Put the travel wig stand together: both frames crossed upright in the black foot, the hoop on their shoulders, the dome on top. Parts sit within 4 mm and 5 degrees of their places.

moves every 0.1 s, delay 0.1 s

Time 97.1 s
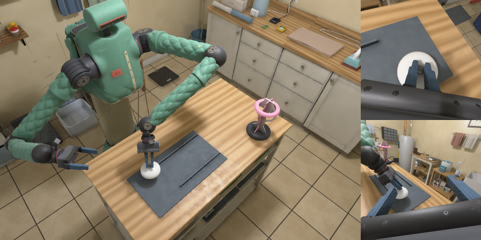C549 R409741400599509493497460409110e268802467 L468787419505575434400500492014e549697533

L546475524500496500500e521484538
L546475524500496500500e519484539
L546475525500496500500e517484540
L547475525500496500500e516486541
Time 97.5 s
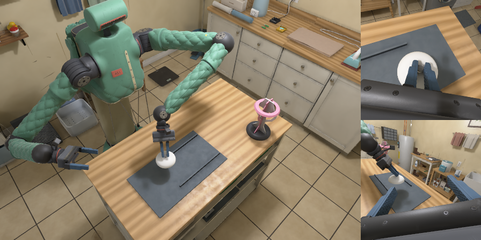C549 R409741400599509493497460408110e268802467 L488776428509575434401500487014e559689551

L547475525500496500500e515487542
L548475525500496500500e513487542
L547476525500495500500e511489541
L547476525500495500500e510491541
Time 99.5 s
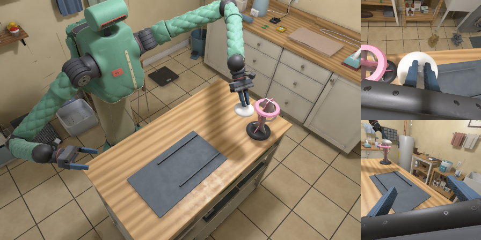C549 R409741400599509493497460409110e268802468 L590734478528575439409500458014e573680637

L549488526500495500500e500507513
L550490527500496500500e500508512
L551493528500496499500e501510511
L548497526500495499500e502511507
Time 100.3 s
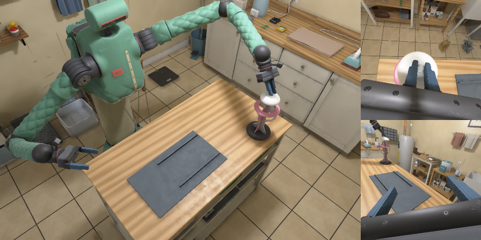C549 R409740400599509493497460409110e268802467 L626733496534575443414500449014e573688650

hold
hold
L498504501500499500500
L499509502
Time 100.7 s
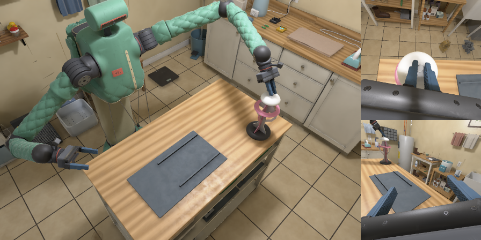C549 R409740400599509493497460409110e268802468 L626733496535575443414500448014e573688650

L499511502
L500510502
L500508502
L499505501
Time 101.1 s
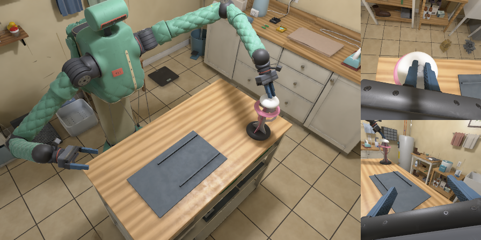C549 R409740400599509493497460409110e268802468 L626738496535575443415500448014e573689650

L499501501
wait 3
L499500501500500500536
hold
hold
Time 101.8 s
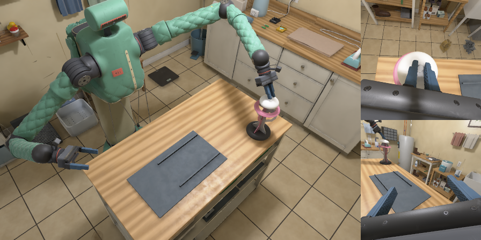C549 R409740400599509493497460409110e268802468 L626739496535575443415500448014e573690650

L500499501
hold
hold
L497492506500500500540
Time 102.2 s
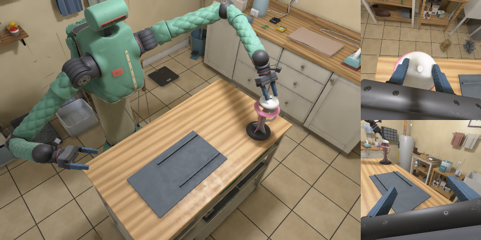C549 R409740400599509493497460409110e268802468 L626739496535575443415500448050e573690650

L492481513
L487469520e494495515
L483461526e491493521
L483460528
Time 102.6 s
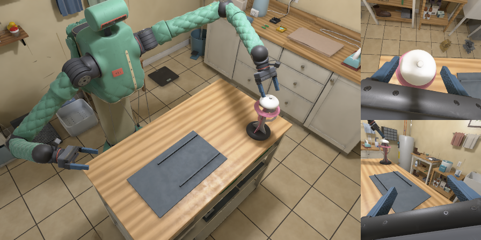C549 R409740400599509493497460409110e268802468 L622730502535575443415500448090e571689658

L485465524
L490476516
L495489507
hold
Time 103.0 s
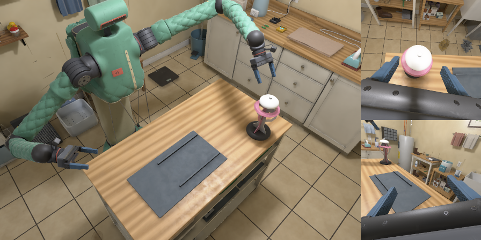C549 R409740400599509493497460409110e268802467 L617718510535575443415500448090e568689664

hold
hold
hold
hold
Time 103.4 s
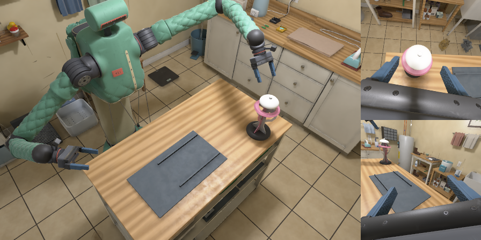C549 R409740400599509493497460409110e268802467 L617718510535575443415500448090e568689664

L499498502
L499498502
hold
hold
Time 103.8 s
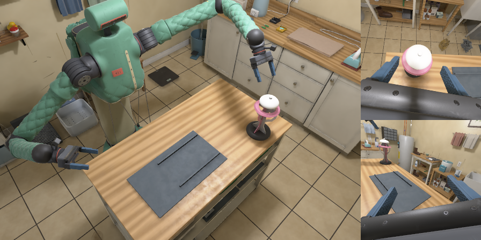C549 R409740400599509493497460409110e268802467 L617718511535575443415500448090e568689665

hold
hold
hold
hold
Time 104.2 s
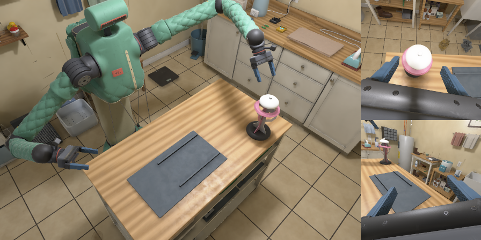C549 R409740400599509493497460409110e268802467 L617718511535575443415500448090e568689665

hold
hold
hold
hold
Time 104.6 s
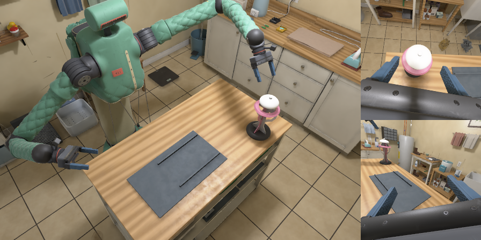C549 R409740400599509493497460409110e268802467 L617718511535575443415500448090e568689665

done
